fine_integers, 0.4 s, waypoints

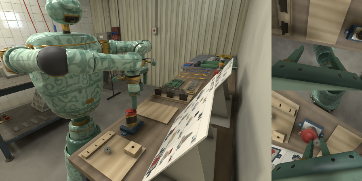R 461 33 113, 0 0 -100, -64 77 0, 23. L 381 223 149, 0 0 -100, -5 -100 0, 84. Base. Camera 811 -444 433, -53 76 -38, 83 56 -5
46051,3287,11342,10725,-29494,-1,2327,38109,22284,14877,-31389,772,-40,8403,0,0,0

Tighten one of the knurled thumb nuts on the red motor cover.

46009,3404,11308,-4077,-31117,-11,30,38101,22305,14878,-31390,774,-43,8403,-1,13,0
